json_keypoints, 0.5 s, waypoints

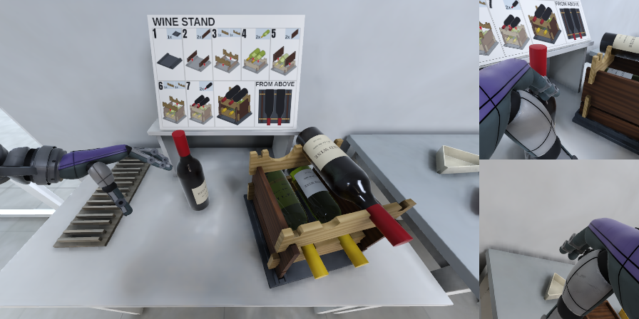R 387 -441 395, 32 -22 -92, 76 -52 39, 96, tips 15 -12 123, 21 106 124, 4 106 125, -13 107 122. L 383 195 240, -16 -63 -76, -87 45 -18, 96, tips 15 12 123, 21 -101 126, 4 -106 125, -13 -107 122. Base. Head 0 43. Camera 171 0 514, 73 0 -68, 0 -100 0
{"right": {"points": [348.5, -414.7, 506.1, 342.6, -410.6, 373.1, 431.1, -470.8, 417.8], "thumb": [15.0, -12.0, 123.1], "index": [21.1, 105.6, 124.2], "middle": [4.0, 106.3, 125.3], "ring": [-12.5, 106.7, 121.6]}, "left": {"points": [402.8, 270.7, 331.3, 332.4, 221.3, 229.4, 433.7, 169.1, 250.7], "thumb": [15.4, 12.3, 123.0], "index": [21.1, -101.1, 125.7], "middle": [3.7, -106.4, 125.0], "ring": [-12.8, -106.9, 121.9]}, "base": [0.0, 0.0, 0.000], "head": [0.001, 0.751]}

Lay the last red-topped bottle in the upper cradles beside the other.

{"right": {"points": [349.0, -414.5, 506.1, 343.0, -410.5, 373.0, 431.5, -470.7, 417.8]}, "left": {"points": [493.3, 338.4, 260.0, 417.9, 254.8, 188.7, 530.6, 227.9, 195.4], "thumb": [15.4, 12.8, 122.6], "index": [21.2, -105.2, 124.0], "middle": [3.8, -106.8, 124.7], "ring": [-12.8, -107.0, 121.8]}, "base": [0.0, 0.2, 0.000]}
